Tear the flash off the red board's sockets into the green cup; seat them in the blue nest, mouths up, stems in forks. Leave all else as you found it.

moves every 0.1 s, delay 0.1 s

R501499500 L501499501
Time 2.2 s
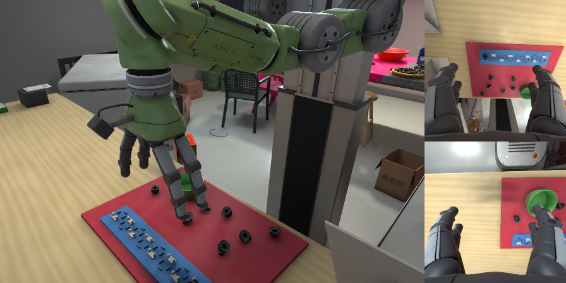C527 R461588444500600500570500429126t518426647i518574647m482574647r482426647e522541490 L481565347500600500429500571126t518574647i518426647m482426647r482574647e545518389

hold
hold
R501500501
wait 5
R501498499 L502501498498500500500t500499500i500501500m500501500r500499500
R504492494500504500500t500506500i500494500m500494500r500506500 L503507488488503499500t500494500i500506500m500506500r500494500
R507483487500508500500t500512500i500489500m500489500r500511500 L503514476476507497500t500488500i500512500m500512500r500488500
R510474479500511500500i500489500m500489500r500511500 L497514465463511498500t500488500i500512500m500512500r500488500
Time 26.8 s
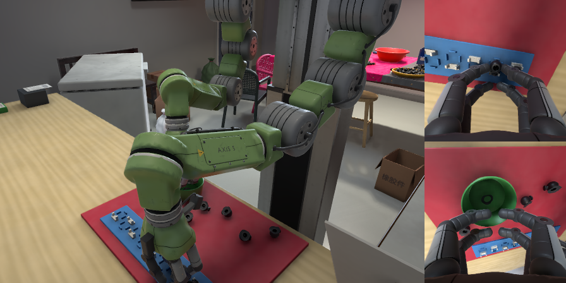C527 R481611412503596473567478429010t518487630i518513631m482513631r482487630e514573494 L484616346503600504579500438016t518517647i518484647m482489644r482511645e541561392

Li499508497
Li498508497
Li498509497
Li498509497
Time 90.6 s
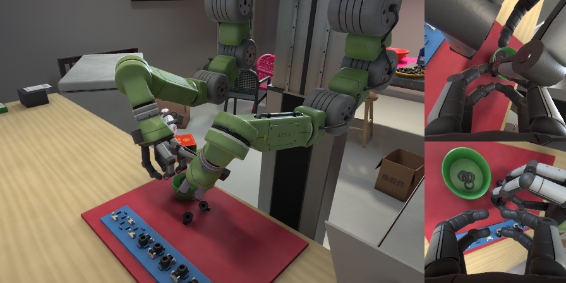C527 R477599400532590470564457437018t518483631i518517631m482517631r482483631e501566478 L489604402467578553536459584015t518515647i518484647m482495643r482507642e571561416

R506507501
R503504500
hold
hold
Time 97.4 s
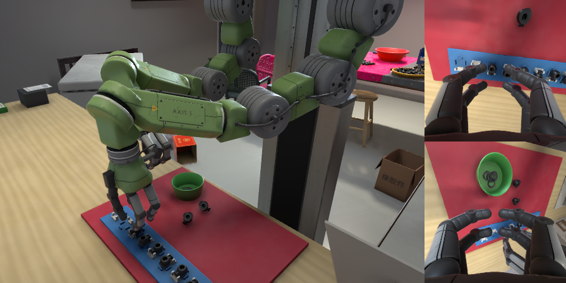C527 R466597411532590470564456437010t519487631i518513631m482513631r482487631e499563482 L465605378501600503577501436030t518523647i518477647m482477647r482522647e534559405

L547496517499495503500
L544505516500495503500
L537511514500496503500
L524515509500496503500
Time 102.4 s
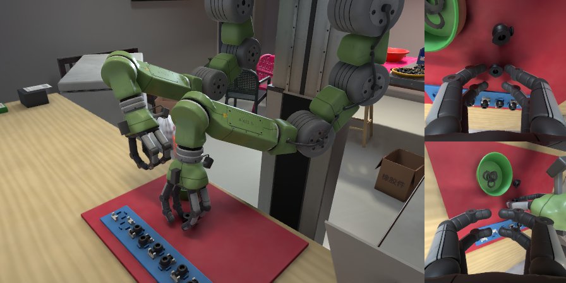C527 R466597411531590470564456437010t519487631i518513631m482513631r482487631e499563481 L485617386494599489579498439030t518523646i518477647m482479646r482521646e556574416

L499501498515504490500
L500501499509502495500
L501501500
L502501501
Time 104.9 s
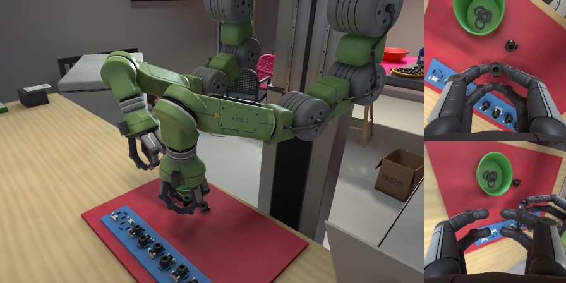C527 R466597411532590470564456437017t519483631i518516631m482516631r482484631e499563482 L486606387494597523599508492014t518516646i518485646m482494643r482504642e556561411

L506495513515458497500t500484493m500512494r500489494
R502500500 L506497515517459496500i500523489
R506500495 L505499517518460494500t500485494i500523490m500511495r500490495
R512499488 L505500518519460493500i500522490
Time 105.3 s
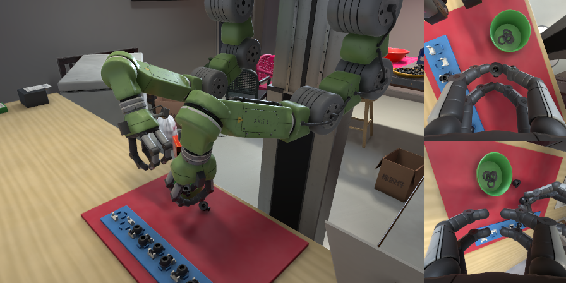C527 R467597410532590470564456436017t519483631i518516631m482516631r482484631e499563481 L488605394481591538586497551015t518516646i518485646m482493643r482504642e564558413

R518499482500499500500 L505501517521461491500
R522499480 L504501516522463490500i500522491m500510495r500491496
R520499482 L503500513519469491500t500485494i500521491
R515500486 L502500511516477492500t500486494m500509495r500492496
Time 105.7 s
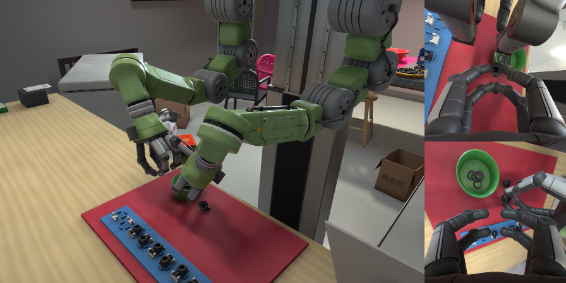C527 R475597402532590471564457437017t519483631i518516631m482516631r482484631e500565478 L489605401469581550546467582015t518516646i518485647m482493643r482505643e570557416

R510504493 L501500506509487495500i500520491
R507509498 Li500520492m500508496
R506510500
R506507500 L501499501m500509496
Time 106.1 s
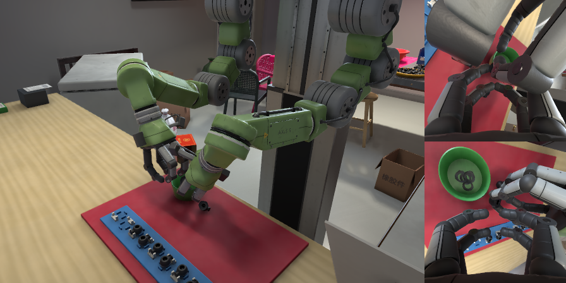C527 R478600400532590470564456437017t519483631i518516631m482516631r482484631e501567478 L489605402467578553535458584015t518516646i518485647m482493643r482505643e571557416

Li500520491
R502501501
hold
hold
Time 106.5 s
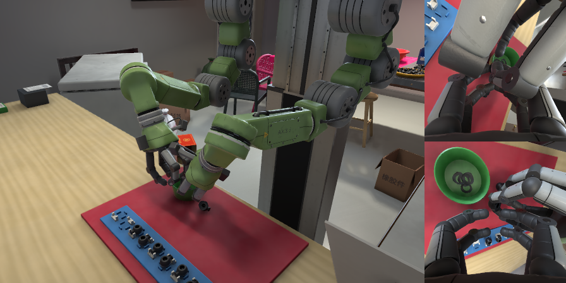C527 R479601400532590470564456437017t519483631i518516631m482516631r482484631e502567479 L489605402467578553535459584015t518516646i518485647m482493643r482505643e571557416

R501499500t500504500i500497500m500496500r500503500
R501499499t500507500i500495500m500494500r500505500
R502499499i500495500r500505500
R502500500t500504500i500495500m500494500r500506500
R503502500t500503500i500495500m500494500r500506500
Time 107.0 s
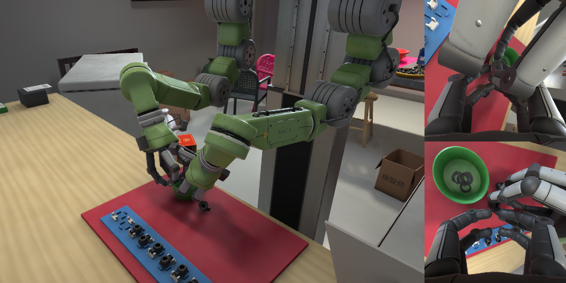C527 R479601399532590470564456437007t519490631i518512631m482511631r482488631e502567478 L489605402467578553535459584015t518516646i518485647m482493643r482505643e571557416

R504502500t500503500i500495500m500494500r500506500
Rt500504500i500495500r500505500
R501500501t500500499i500498499m500497498r500503498
Rt500506495i500489493m500488491r500512492
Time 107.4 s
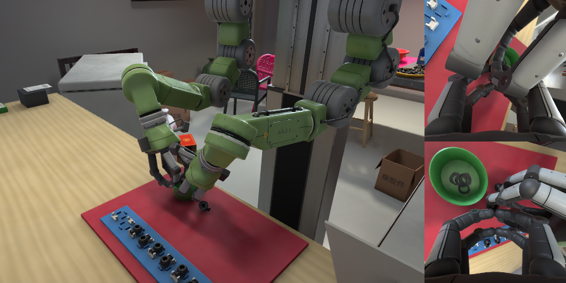C527 R480602399532590470564456437000t519493631i518507631m482506632r482493632e502568479 L489605402467578553535459584015t518516646i518485647m482493643r482505643e571557417

Rt500511492i500483487m500481486r500519486
Rt500512491i500481486m500479484r500520485
R501499500t500512492r500520485
R501498500t499514490i500479483m500477482r500523482
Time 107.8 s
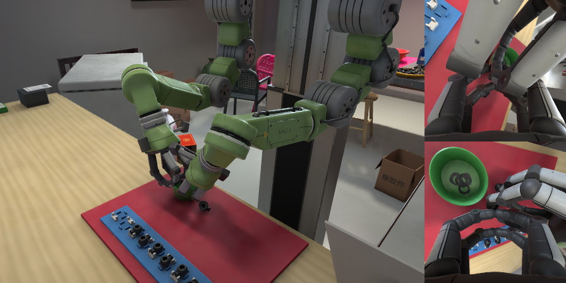C527 R480602399532590470564456437000t519494629i518506630m482505630r482494630e502568479 L489605402467578553536459584015t518516646i518485647m482493643r482505643e571557416

Rt499515489i500477481m500475480r500525480
Rt500516488i500475479m500473478r500526478 Li500521491m500510495
Rt501517487i500475479r500526479
R502500500
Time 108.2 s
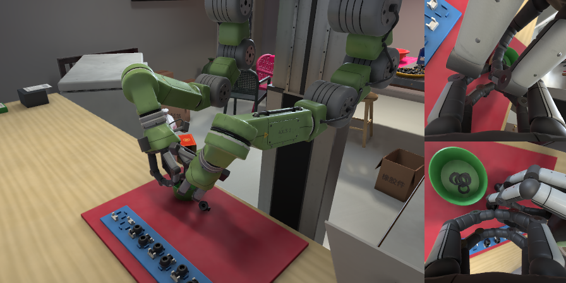C527 R480602399532590470564456437000t518493631i518505630m482505630r482495630e502568478 L489605402467578553535459584015t518515646i518484647m482493643r482505643e571557416

R503500500t500515488i500480485m500477483r500522484
R505499499
R506497497500501499500t499517487i500479483m500475480r500524481
R506494496499501498500t499518485i500477480m500473477r500526478
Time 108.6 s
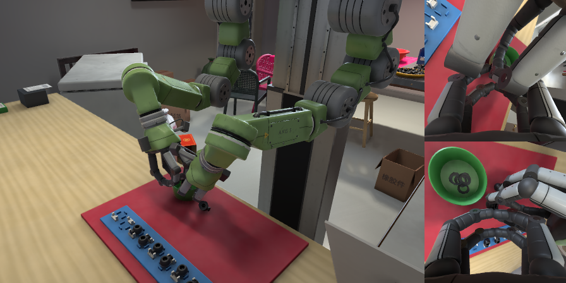C527 R481601399532590470564456437000t519493631i518504629m482504630r482495630e502568478 L490605402467578553535459584015t518515646i518484647m482493643r482505643e571557417

R504493496496502495500t499517487m500474478
R500490496494504492500i500476480r500527478
R493489499495503493500
R488491503498501498500 L501499499
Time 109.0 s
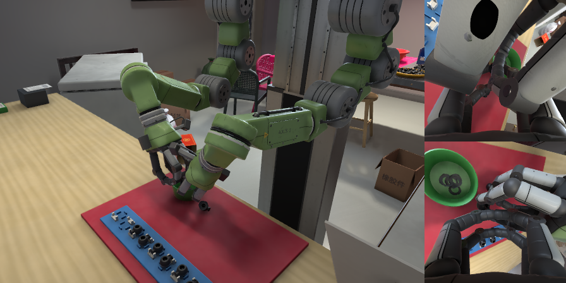C527 R482598396538585464558448437000t518495629i518504629m482504630r482495630e501568478 L489605402467578553535459584015t518516646i518484647m482493643r482505643e571557416

R492497510501501504500 L506499491
R500503518503501508500 L509499481500498499500
R507510527504502511500t501514489i500478482m500476480r500524480e521501524 L500496471497492493500
R509517532505503514500t501510492i500484487m500481485r500519485 L485493467492484485500
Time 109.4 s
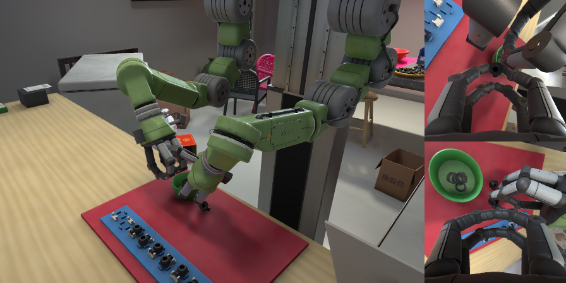C527 R479598402532588465560453436000t518495629i518504629m482505630r482495630e505568483 L491605396467579552533458585015t518516646i518484647m482493643r482505643e569555414

R507523527505503515500t500506495i500490492m500487490r500513491 L466491470488474479500
R505528519505502515500t500502498i500496496m500493495r500507495e512505514 L452492476484466477500e456494487
R503524510505502513500t500497500i500502500m500499499r500501499e508502509 L448492483481462478500e452493494
R502517504503502511500m500499498r500500499 L452493488480462482500
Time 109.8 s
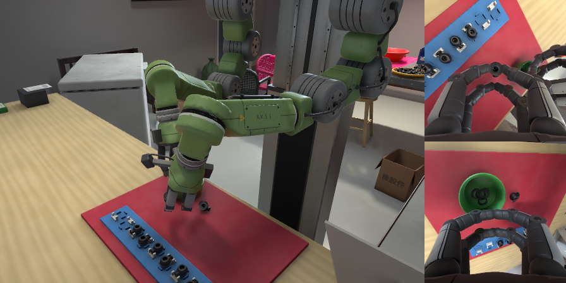C527 R481608412511595471566471430000t518493629i518505628m482505630r482494630e513571493 L476602383478594525486471595015t518515646i518484647m482493643r482505643e552550408

R502507501i500502501m500499499 L461493493481466487500
R502502501t500503498i500497498m500495496r500505496 L472496496484473492500
Rt500511493i500486490m500485488r500515488 L485497499490484497500
Rt500516488i500478482m500477479r500523480 Li499522491
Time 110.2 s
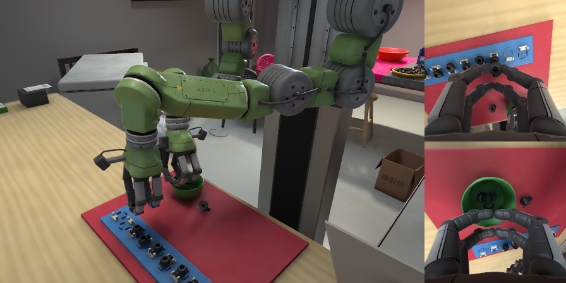C527 R481611412504596472567477429000t519492629i518505628m482506629r482494629e514571495 L462600379492600496443499582015t518515646i518484647m482493643r482505643e539544410

Rt500514489i500480484m500479481r500521482 Li499522491
Rt500508494i500486490m500485488r500515489 L501500500i499522491
R501500500t500504497i500491494m500490493r500510493 Li499521491
Rt500500499i500497498m500496497r500504497 Li499521491
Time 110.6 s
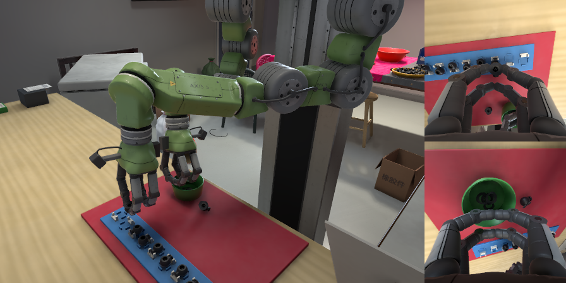C527 R481611412504596472567477429000t519494628i518505627m482505628r482494628e514571495 L461600379492599494441500581015t518516646i518485647m482493643r482505643e539545410

Rt500497501i500501500m500500499r500500499 Li499521491m500509496
Rt500495501i500505501m500504501r500496501 Li499521491
R501499500501501500500t500490502i500512503m500512502r500488503 Li499521491
Rt499489502i500514503m500516503r500484503 Li499521491
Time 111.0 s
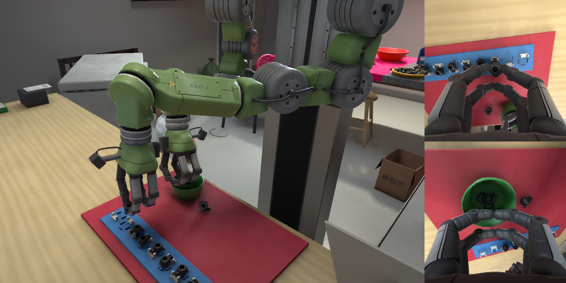C527 R481611412504596473567477429002t519490629i518507628m482508628r482492628e514571495 L461600379492599494441500581015t518516646i518484647m482493643r482505643e539545410

Rm500513502r500488502 Li499521491
R501496501t500497501i500506501m500506501r500494501 Li499521491
R500491501499499501500i500501500m500501500r500499500 L502500501501501500500i498521491
R498483501t500501500m500498500r500502500 L509500506504507502500i498521491
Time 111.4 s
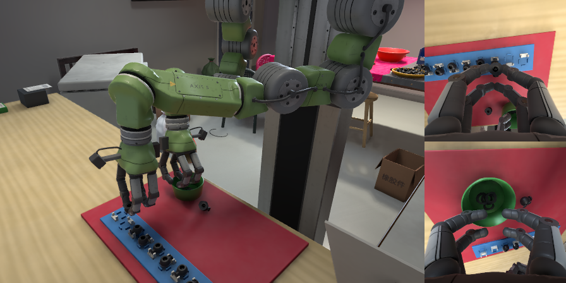C527 R481610412504596473566478428023t518480631i518519631m482521631r482479631e514571495 L461600379491599494441500581015t518516646i518484647m482493643r482505643e539545410

R495477501500500499500t500502500i500499500 L518501511508515504500i498521491
R485474502500499496500i500499500m500498500r500502500 L526501517513523508500i498521491
R475475504499497492500i500499500m500498500r500502500 L532503521515528511500i498521491
R468482504499495488500i500499500 L537505525515529513500i498521491
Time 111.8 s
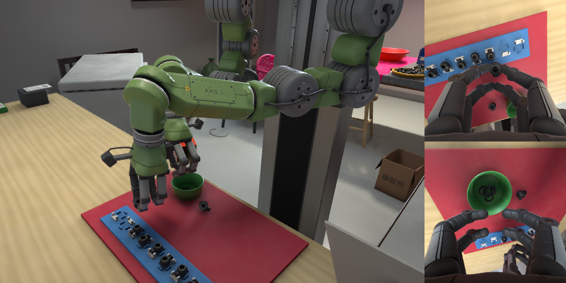C527 R477601413508596472567474430020t518482631i518518631m482519631r482481631e510567490 L469601385484598510464484592015t518516646i518484647m482493643r482505643e551549411

R467490504498495485500i500499500 L538506528515529515500i498521491
R471496504498495486500t500501500m500499500r500501500 L535506528514529518500i498521491
R480499503498496489500 L530506525513527519500i498521491
R497500495i500499500m500499500r500501500 L524505519510523518500i498521491
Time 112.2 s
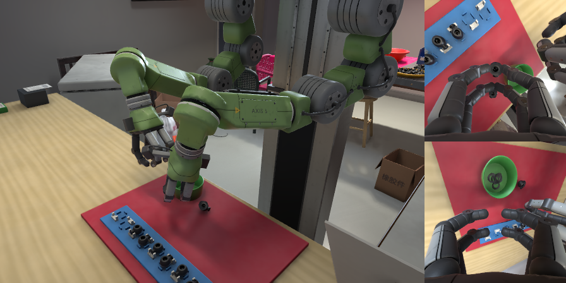C527 R464597414529591471565459436019t519483631i518517630m482518631r482482630e499561483 L483603397471588538510463592015t518516646i518484647m482493643r482505643e567555415

R513500485499500499500m500499500 L518504514508518515500i498521491
R525500477 L511503508505510509500i498521491
R529499472 Li498521491
R525499475 Li498521491
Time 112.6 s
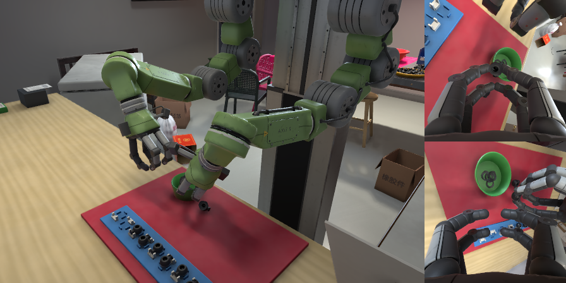C527 R470597407532590470564457437018t519483631i518517630m482517631r482483630e500563480 L489605402466578552535459584015t518516646i518484647m482493643r482505643e572557417

R519501482 Li498521491
R513504491 Li498521491
R509508498 Li498521491
R506509501 Li498521491
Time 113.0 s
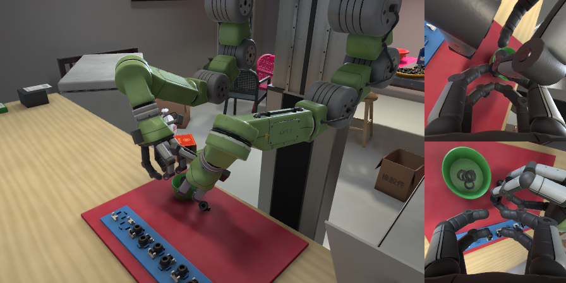C527 R477599400531590471564457436018t519483631i518517630m482517631r482483630e501565478 L489605402466578553535459584015t518516646i518484647m482493643r482505643e571557417

R505507500 Li498521491
R504504500 Li498521491
Li498521491
Lt501487495i498521491
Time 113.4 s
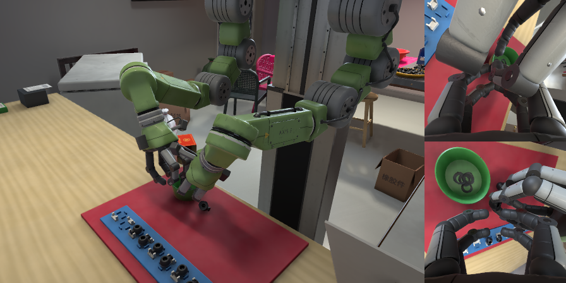C527 R479601400531590470564457437018t519483631i518517630m482517631r482483630e502567479 L489605402466578553535459584015t518516646i518484647m482493643r482505643e571557417

Li498521491
Rt500502500i500497500m500497500r500503500 Li498521491
R501499500t500505500i500495500m500495500r500505500 Li498521491
R502500500m500495500 Li498520491r500493497
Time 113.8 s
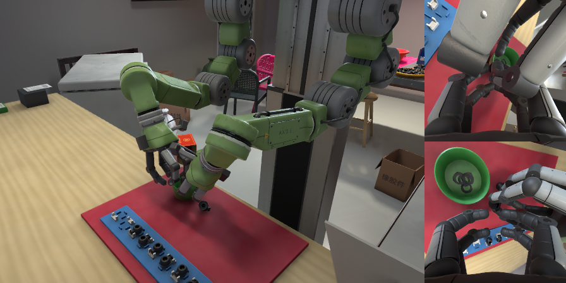C527 R479601400531590470564457437016t519484631i518515630m482516631r482484630e502567479 L489605402466578553535459584015t519516646i518485647m482493643r482505643e571557417

R503501500t500504500i500495500m500495500r500505500 Li498520491m500508496
R503501500t500503500i500495500m500495500r500505500 Li498520491
R503501500t500503500i500495500m500495500r500505500 Li498520491
R503501500t500504500i500495500m500495500r500505500 Lt500487495i498520492
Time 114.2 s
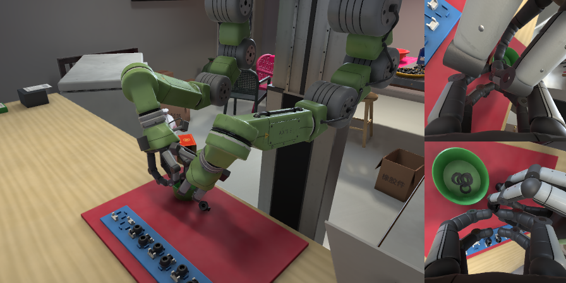C527 R480602400531590470564457437005t519489631i518510631m482510631r482490631e502567479 L489605402466578553535459584015t519516646i518485647m482493643r482505643e571557417

Rt500504500i500495500m500495500r500505500 Li498519492
Rt500504500 Li498519492
Rt500500499i500499499m500499499r500501499 Lt500488495i498519492
Rt500506495i500489492m500489492r500511492 Li499519492m500507497r500494497
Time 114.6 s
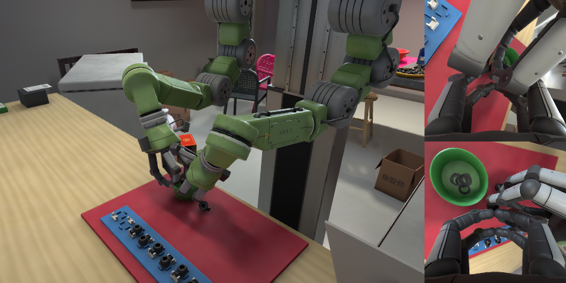C527 R480602399531590470564457437000t519493631i518506631m482506632r482493631e503567479 L489605402466578553535459584015t519516646i518485647m482493643r482505643e571557417

R501500500t500512491i500481485m500481485r500519485 Li499519492
R503499499t500511492i500483487m500482487r500518487 Li499519492
R505498498t500511493i500482487m500482488r500518488 Li499520491m500508496
R505496497500500499500t500512492i500481486m500481487
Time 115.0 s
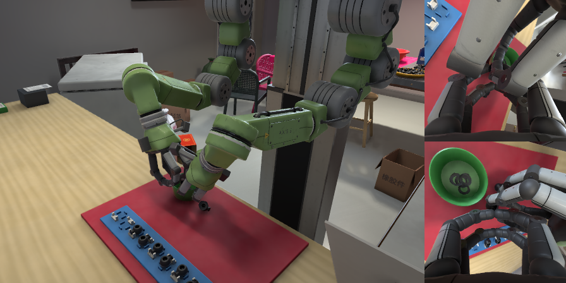C527 R481602399531590470564457437000t519493630i518505630m482505630r482495629e503567479 L489605402466578553535459584015t519516646i518484647m482493643r482505643e571557417

R506494496499501498500i500480485m500481486r500519487 Lt500487495i499520491r500492496
R504492496496503494500t500513491m500480485r500519486 Li499521491m500509496
R499490496494504492500t500512492m500481487r500519487
R492489499495503494500t500509494i500485490m500486491r500514491
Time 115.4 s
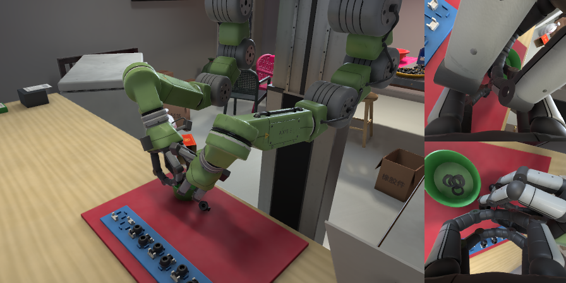C527 R483599397536587466560451437000t519493630i518505630m482505630r482495629e502568479 L489605402466578553535459584015t519516646i518485647m482493643r482505643e571557417

R488490503498501498500t500507495i500487491m500487492r500512493 L501499499
R492496510501500503500 L506499491
R500503517503501508500e503498503 L510499481499499499500e497505493
R507511526504502512500e520504523 L500496471497492492500e488503487
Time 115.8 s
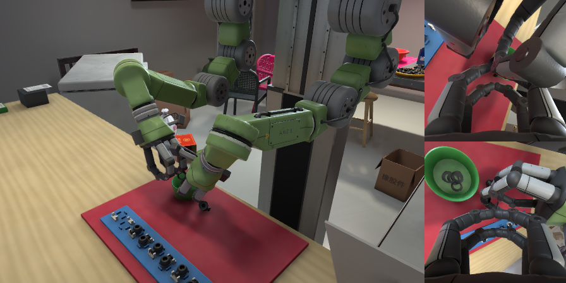C527 R479597399536586464559450436000t519493630i518505631m482505630r482495630e502567480 L491605399466578553535459584015t519516646i518485647m482493643r482505643e571557415

R509517531504503515500 L484493466493483485500
R507523527505503515500 L465491470488474479500i499520491m500508496r500493497
R504527519506503515500 L453492477484467476500
R502524510505502513500 L448492483481463478500
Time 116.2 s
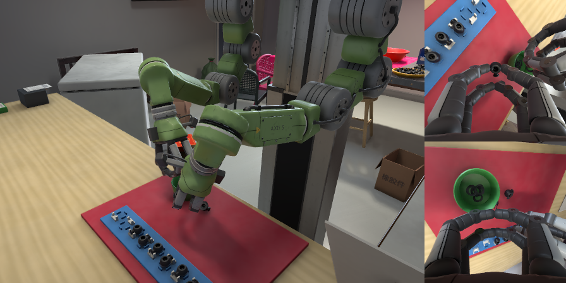C527 R481605410515594469564467431000t519493630i518505631m482505630r482495630e512571492 L482603386474590534501464593015t519516646i518485647m482493643r482505643e557553409

R502517503503502510500e505503506 L451493488480462482500e453484500
R502509501502501505500 L461494493482466487500
L472495496484473492500
L486497498490485497500
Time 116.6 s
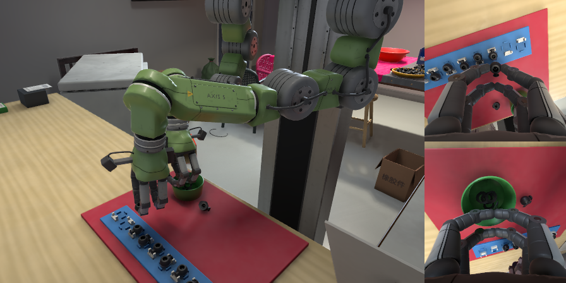C527 R481612412503596474566478428000t519493630i518505631m482505630r482495630e514572494 L464601380490599501449494586015t519516646i518485647m482493643r482505643e540546409

L496499500496494500500
hold
hold
hold
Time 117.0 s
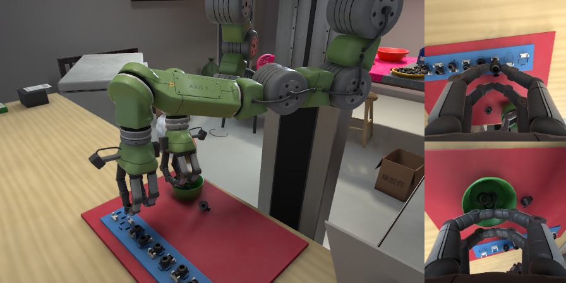C527 R481611412503596473566478428000t519493630i518505631m482505630r482495630e514572494 L461600379492599494441500581015t519516646i518485647m482493643r482505643e539545410

hold
Rt500504498i500493496m500493497r500507497
Rt500501500i500499500m500499500r500501500
Rt500499500i500501500m500501500r500499500
Rt500498500i500502500m500501499r500499499
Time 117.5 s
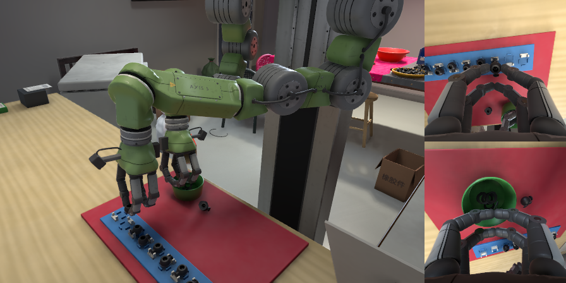C527 R481611412504596473566478428000t519493630i518505631m482506631r482494631e514572494 L461600379492599494441500581015t519516646i518485647m482493643r482505643e539546410

Rt500497500i500503500m500502499r500498499
R501499500t500496500i500504500m500503499r500497499
R501495500t500496500i500506500m500505500r500495500
R500489500m500505500 L500500502
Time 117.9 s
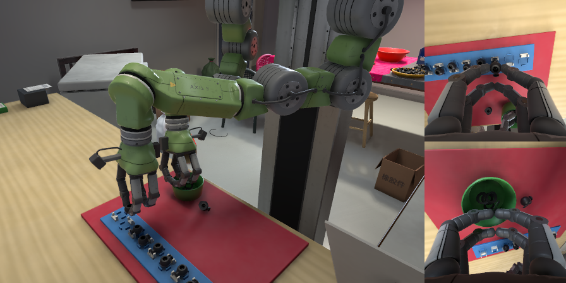C527 R481611412504596473566478428003t519489630i518508631m482508630r482491630e514571494 L461600379492599494441500581015t519516646i518485647m482493643r482505643e539546410

R497482502 L496502506500500499500
R492476504i500502500 L491506510
R479474506499498496500 L486511514501499498500
R467476509499497492500 L485516517502499498500
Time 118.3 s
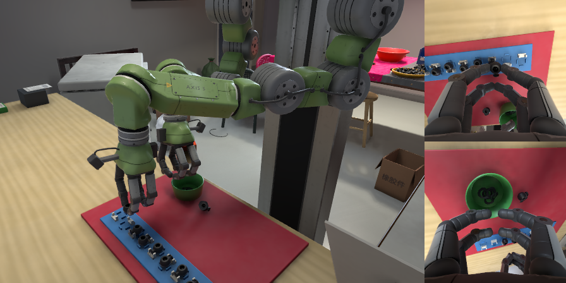C527 R479603413504596473566477429010t519487630i518513631m482513630r482488630e512568492 L459602382493600494441500581015t519516646i518485647m482493643r482505643e535545410

R461484510498496488500 L490516512501499498500
R463492510498495486500 L495516506501499499500
R470496509497495486500 L499515502
R478498507497496489500 L501515500
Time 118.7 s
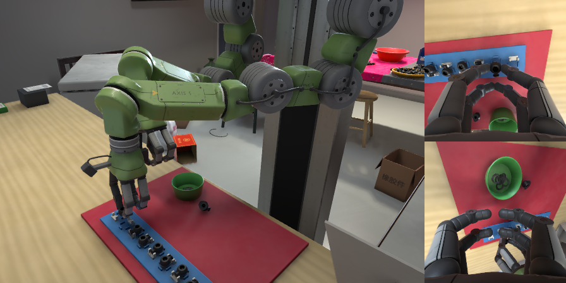C527 R463597417524593471565463434010t519487630i518513631m482513630r482488630e501562485 L454610386496600496439501580015t519516646i518485647m482493643r482505643e531546411

R489499504 L502513500
R498499502500499499500 L502511500
R502500500 L502507500
L502504500
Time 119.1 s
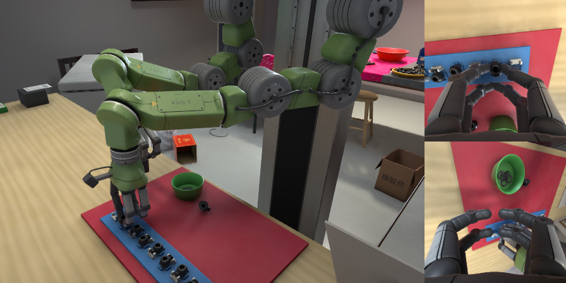C527 R459597418532590470564456437010t519487630i518513631m482513630r482488630e498560483 L455615386496600496439500580015t519516646i518485647m482493643r482505643e531548411

hold
R501499500
hold
hold
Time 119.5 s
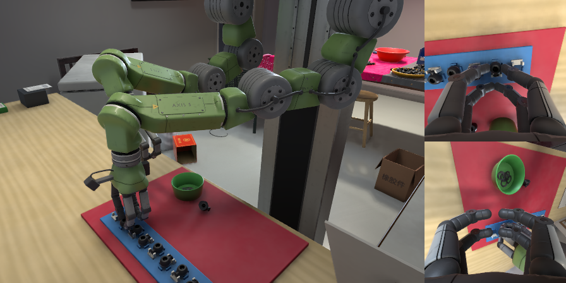C527 R459597418532590470564457437010t519487630i518513631m482513630r482488630e498561483 L455616386496600497439500580015t519516646i518485647m482493643r482505643e531548411

hold
hold
L502499500
hold
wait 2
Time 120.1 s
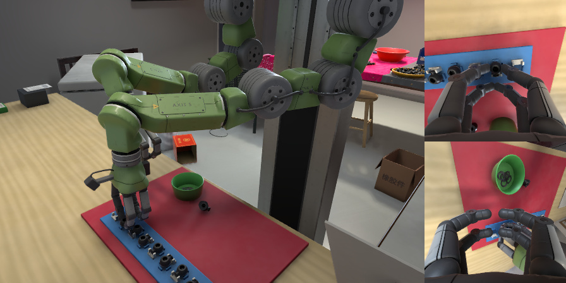C527 R459597418531590470564457437010t519487630i518513631m482513630r482488630e498561483 L455616386496600496439500580015t519516646i518485647m482493643r482505643e532548411

Lt500494497i500510496m500504498r500496498
L501499500500501500500t500499500i500501500m500501500r500499500
Lt500501500i500499500m500499500r500501500
Lt500501500i500498500m500498500r500502500
